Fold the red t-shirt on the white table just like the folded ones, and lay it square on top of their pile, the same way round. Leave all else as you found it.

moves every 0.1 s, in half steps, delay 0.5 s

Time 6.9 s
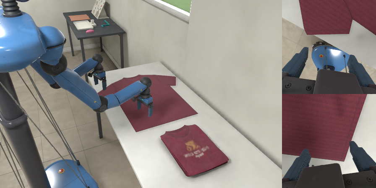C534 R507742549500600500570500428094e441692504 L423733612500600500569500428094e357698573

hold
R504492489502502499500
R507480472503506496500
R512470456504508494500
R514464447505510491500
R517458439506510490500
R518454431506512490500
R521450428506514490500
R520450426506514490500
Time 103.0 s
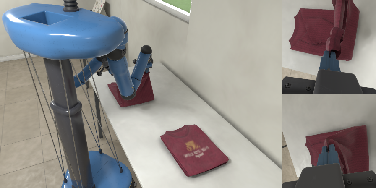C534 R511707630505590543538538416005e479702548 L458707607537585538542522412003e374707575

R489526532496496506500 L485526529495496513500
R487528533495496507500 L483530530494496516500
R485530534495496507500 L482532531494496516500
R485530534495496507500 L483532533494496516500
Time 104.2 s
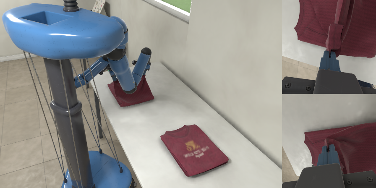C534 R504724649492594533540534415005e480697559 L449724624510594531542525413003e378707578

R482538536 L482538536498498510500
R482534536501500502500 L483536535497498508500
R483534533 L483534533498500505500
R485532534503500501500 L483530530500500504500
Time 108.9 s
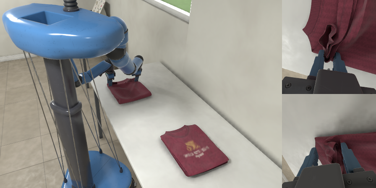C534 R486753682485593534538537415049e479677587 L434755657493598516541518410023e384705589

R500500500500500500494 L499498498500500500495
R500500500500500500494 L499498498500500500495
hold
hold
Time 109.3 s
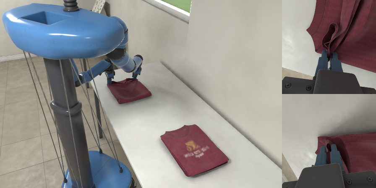C534 R485753684485593534538537415012e479674589 L433754659493598516541517410010e385705590

hold
L500500500500500500490
hold
hold
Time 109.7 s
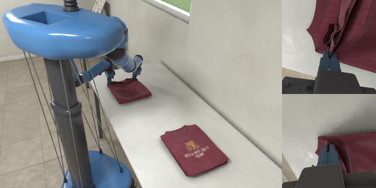C534 R485753684485593534538537415004e479674589 L433754658493598516541517410005e385705590

hold
hold
hold
hold
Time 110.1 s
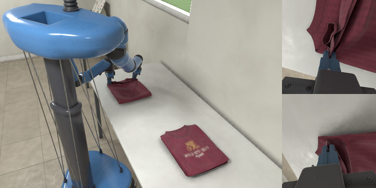C534 R485753684485593534538537415004e479674589 L433754658493598516541517410004e385705590

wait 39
L498500501
R498500501
hold
hold
hold
L500498500
hold
hold
hold
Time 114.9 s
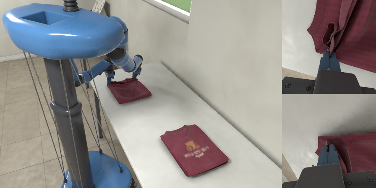C534 R485753684485593534538537415004e479674589 L433754659493598516541517410004e385705590

hold
hold
L500500500
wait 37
R499494507505500502500 L497496504
R497492512509500505500 L493492508
R497492512511500504500 L492490511
R495494513512500506500 L493492512
R494496516512500506500 L491496513
R496500515512500506500 L491500513
R496502515512498506500 L491502513
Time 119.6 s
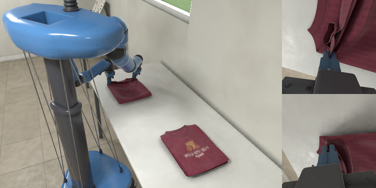C534 R485752685484592536537540416004e479674589 L432753659493598516541517410004e385705590

R495506513511500504500 L492504511
R496506511511500504500 L494506510
R496506506508500503500 L495508509
R498506505 L498506505
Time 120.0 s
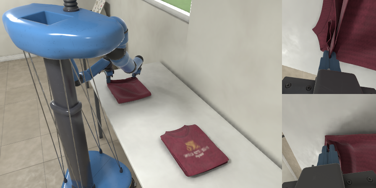C534 R484751688480588544536548420004e479676588 L430752662493598516541517410004e385705591

R497504504 L499504503
R498502501501500502500
hold
hold
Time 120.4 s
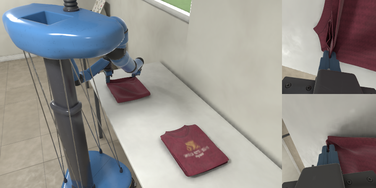C534 R483753691477584550535555424004e480675588 L429753665493598516541517410004e385705592

R500498500
hold
hold
R497498504500500500510 L497500504500500500510
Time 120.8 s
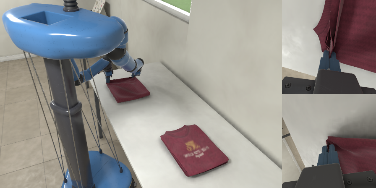C534 R483754691477583551534556424004e480673590 L429754665493598516541517410004e385704593

R496494506500500500522 L495498509500500500522
R494492510502500499500 L495498513
R493492512504500500526 L496498515500500500526
R491494513506500504500 L494498516
R490496511506500504500 L493500517
R488498512508500503500 L493502519
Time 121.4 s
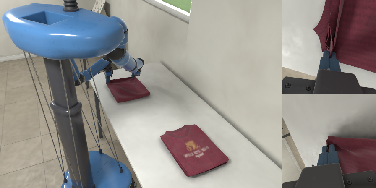C534 R482753692477583551534556424004e480673590 L428754666493598516540517410004e385704593

R489500514509500505500 L496500520
R490500511509500505500 L496500520
R493496508508500503500 L495500518
R492494506 L498494514
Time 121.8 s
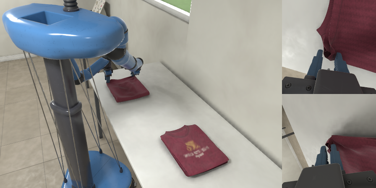C534 R481752694476581554533559426018e480671592 L427754669493598516540517410030e386704595

R495488507 L500488509
R495480504497500499500 L499480503
R498472501495500498500 L499472498
R503464492489500496500 L503462492499500498500
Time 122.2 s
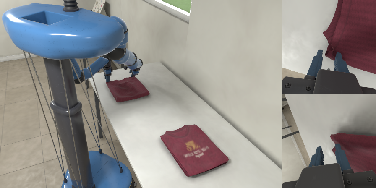C534 R478752697474576559531564430030e480665596 L426754674493598516541517410030e387703597

R506454486483500493500 L506454486497500499500
R507466488486500494500 L506464488497500499500
R505484496 L502484495
hold
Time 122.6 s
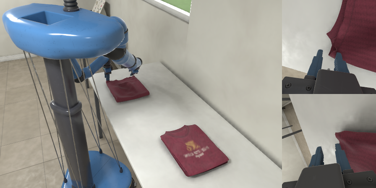C534 R477749698474577558531564430030e479668594 L426751675493598516540517410030e387702599

R500500500
hold
hold
B498496496
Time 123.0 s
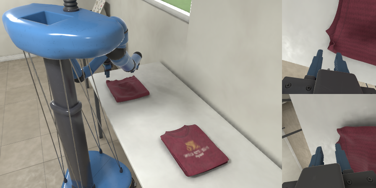C534 R478741696477583551534556424030e478674590 L427743673494599515541516410030e388702599

B494488485
B489477472
B485468461
B481461453
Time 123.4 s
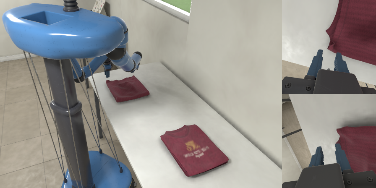C534 R479741696477583551534556424030e478674590 L427743673494599514541516410030e388702599

R505496493 B478457448
B478456447
B479460450
B482466457
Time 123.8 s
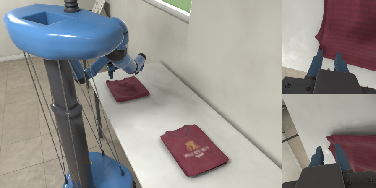C534 R492742686480583552529555422030e483674582 L439744666495599514535515408030e394702596

R495500504499500498500 B487473467
B492483479
hold
hold
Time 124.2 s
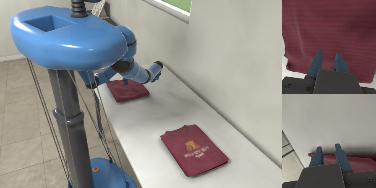C534 R527741652488583555517556419030e501674553 L472743641497599516520516403030e415702580

R495502507
hold
hold
hold
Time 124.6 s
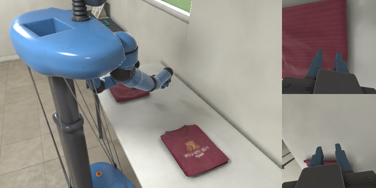C534 R543741631493582556510557418030e510674532 L487743625498599516512516402030e427702567

hold
hold
hold
hold
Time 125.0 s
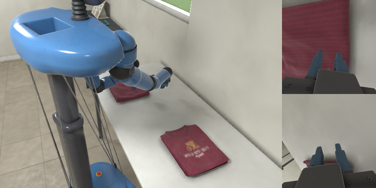C534 R542741634493583555510556418030e510674531 L486744627498599515512515402030e427702567

R492500493503498501500 L495498489505498502500
R484498485505496502503 L489498477512496503503
R479498479508494503500 L485498469517496503500
R477496480510494502500 L483498470517494503500
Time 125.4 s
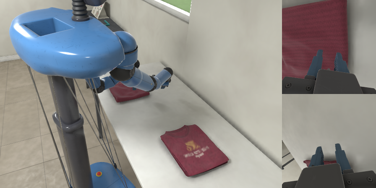C534 R543741632493583556510556418030e510674531 L487743626498599516512516402030e427702567

R475500481510492502500 L481498469518494505500
R476502483510492502500 L481500469520494504500
R475502481510492502500 L481500469520494506500
R474502479511492504500 L481500469520494506500
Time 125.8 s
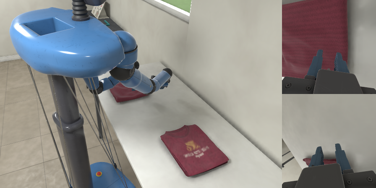C534 R540741631492581557511558419030e509677529 L485743623497598521514522403030e425703565

R474502479511492504503 L482500467522494505500
R475504481512492503500 L482498467522492505503
R474506484512490503500 L480498468523492507500
R474506484512490503504 L481500469523492507504
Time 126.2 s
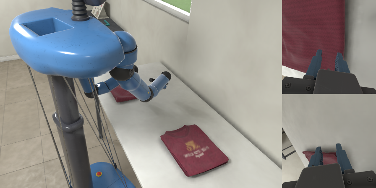C534 R535741627487577563515564425033e505685521 L481743616493593535517536408033e419706557

R477504484512490503500 L482500471524492504500
R477506484511492504500 L483500473522492505500
R478506486511492504500 L483500473523492507500
R481508487511492504500 L483502475521492507500
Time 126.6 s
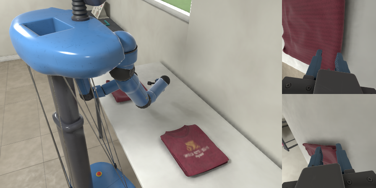C534 R529742622481571568518571432034e502692514 L477743609487586550520552417033e412707552

R481510489511494504503 L484506477519494507500
R482512491511494504500 L485512478517494507503
R483514493509494505500 L486516480517492507500
R486516494509496505500 L487518482516492506504
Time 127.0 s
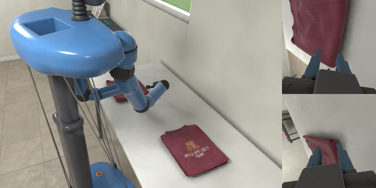C534 R524743619475564573521577439037e499695508 L473743603480575563522566429037e407707549

R487516495508496503500 L488520484514494506500
R487516495508496503500 L489520486513494505500
R488512497508496503500 L491520486512494506500
R490512498505498502500 L493516490511494504500
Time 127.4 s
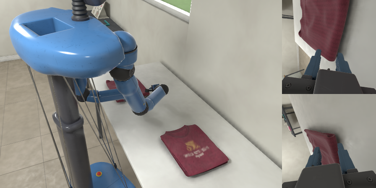C534 R520746617469557576521582447040e498697505 L469744598473563572522577441037e405707549

R495508498 L497510493505498502500
hold
hold
hold
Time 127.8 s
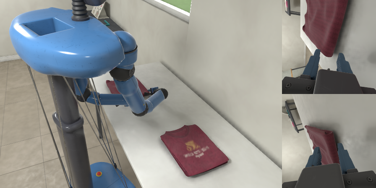C534 R517749616466552578521586453040e498698503 L467749594467554578521584451041e407707549

R494508514500498500500 L492508515
R487516528 L487516528
R484520536 L484520536
R484520536 L484520536
R485514534 L484514532
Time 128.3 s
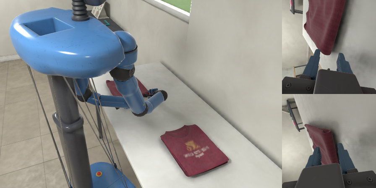C534 R516751615465550579521586454040e497698503 L466751593465550579521587454041e408707548

R485506529 L487506528
R487502524 L489502523
R490500520 L490500520
R491500518 L493500517
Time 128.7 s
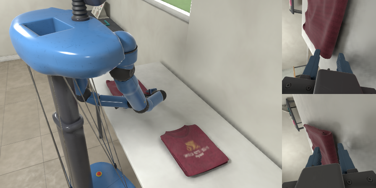C534 R514754620464550579521587454040e499695509 L464754598464550579520586454041e407707549

R494500514 L494500514
hold
hold
hold
